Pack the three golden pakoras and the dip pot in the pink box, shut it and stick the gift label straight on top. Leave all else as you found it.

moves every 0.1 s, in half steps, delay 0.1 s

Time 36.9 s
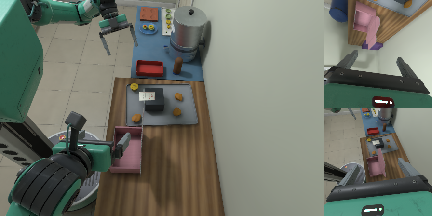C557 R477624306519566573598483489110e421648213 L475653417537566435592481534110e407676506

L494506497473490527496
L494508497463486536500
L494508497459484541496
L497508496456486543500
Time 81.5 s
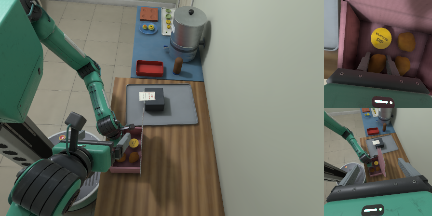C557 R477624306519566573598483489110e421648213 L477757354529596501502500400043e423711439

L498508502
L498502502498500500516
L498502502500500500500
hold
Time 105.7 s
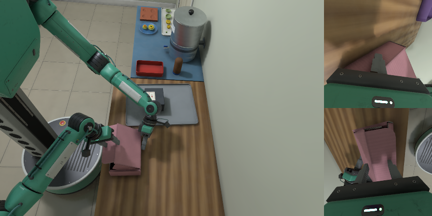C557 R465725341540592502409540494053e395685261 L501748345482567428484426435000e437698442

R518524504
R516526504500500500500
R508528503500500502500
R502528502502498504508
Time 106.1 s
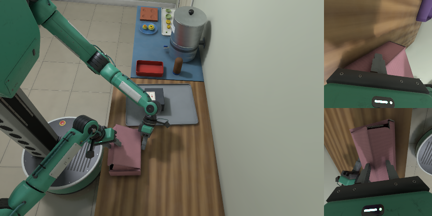C557 R467731341540592502408540494043e395687263 L501748345482567428484426435000e437698441

R500528502501500506500
R498526502499500508504
R498514502499500510500
R498504502499500512507
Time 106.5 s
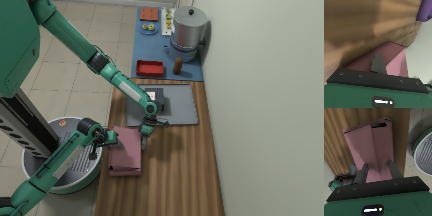C557 R467737341535594502406535494056e395688264 L501748345482567428484426435000e437699442

R494498501498500516500
R490496501500500520508
R488496503500500518500
R486496502499500512513
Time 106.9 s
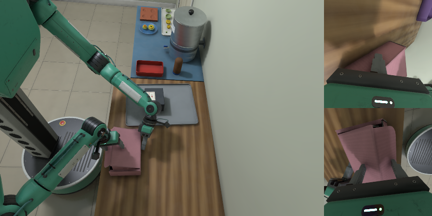C557 R466737341523597502403523494071e399688266 L501748345482567428484426435000e437699442

R478498501499500508500
R474500501
R478510499
R486522500
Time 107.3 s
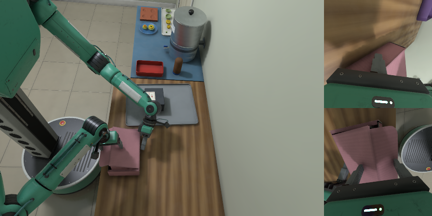C557 R462737341516599501402516494085e399687265 L501748345481567428484426435000e437699441

R492528501500500498500
R494528501
R496528500
R498526500
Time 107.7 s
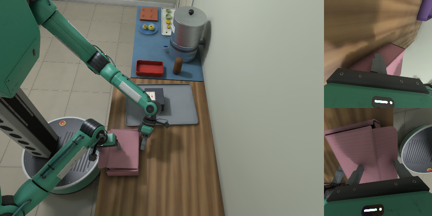C557 R460742341518598502402518494084e396689265 L501748345481567428484426435000e437699441

R498516500
hold
hold
hold
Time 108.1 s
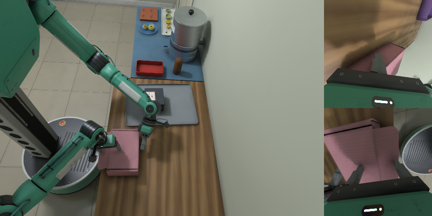C557 R460745341519598502402520494084e395689265 L501748345481567428484426435000e437698441

hold
hold
L502498500
hold
hold
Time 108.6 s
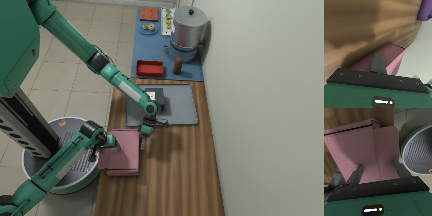C557 R460745341520598502402520494084e395689265 L501748345481567428484426435000e437698441

hold
R500510500498502500500 L496500502
R502508500499504492500 L494500501
R504506500500502482500 L494498501
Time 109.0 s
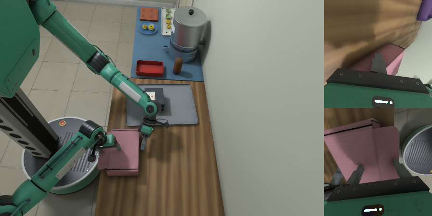C557 R460745341522597501403523495084e394690265 L501749345481567428484426435000e437698441

R506504501501500474500
R506498501501500472500 L498498502
R508490503501500472500
R510486503500500480500
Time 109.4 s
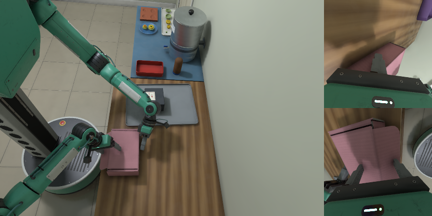C557 R461745341541591502409541495084e388690263 L500749345481567428484426435000e437699442

R510484503502500486500
R512480501
R512478501
R510476503
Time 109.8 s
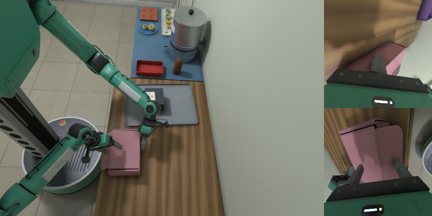C557 R464742341548587503413549496085e386690262 L501748345482567428484426435000e437699441

R508474503500500502500
R508474503500500504500
R510476503500500504500
R508478503500500504500
